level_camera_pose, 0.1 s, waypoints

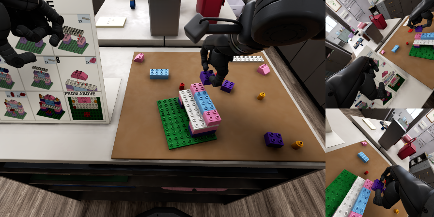R 115 270 306, 1 100 0, -17 0 99, 16, tips 17 25 107, 18 67 108, 6 45 62, -10 43 56, -22 42 51. L -211 166 248, 0 100 0, -37 0 -93, 21, tips 16 -22 107, 17 -72 108, 7 -44 74, -10 -41 66, -21 -39 59. Base. Head 2 42. Camera 387, 0 80 60, 100 1 0
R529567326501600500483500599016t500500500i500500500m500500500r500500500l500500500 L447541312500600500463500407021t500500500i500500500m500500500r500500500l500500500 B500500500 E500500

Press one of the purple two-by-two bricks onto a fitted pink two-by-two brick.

R524571326500600501478500597000t501512495i502489495r500499500l500499500 L447541312500600501463500407021t501500500 E504500
